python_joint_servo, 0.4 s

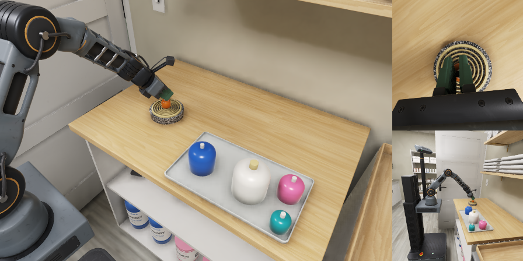R joints -14 36 98 -62 24 -93, 641 73 89, 60 -22 -77, -34 -94 0, 10. Torso joints 526. Camera 80 -529 648, 57 47 -67, 64 -77 0
arm.servo_j([-0.239, 0.630, 1.708, -1.091, 0.410, -1.621])
arm.gripper.move(0.010)
torso.move(0.526)

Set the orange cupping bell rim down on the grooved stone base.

arm.servo_j([-0.240, 0.656, 1.705, -1.144, 0.400, -1.564])
arm.gripper.move(0.000)
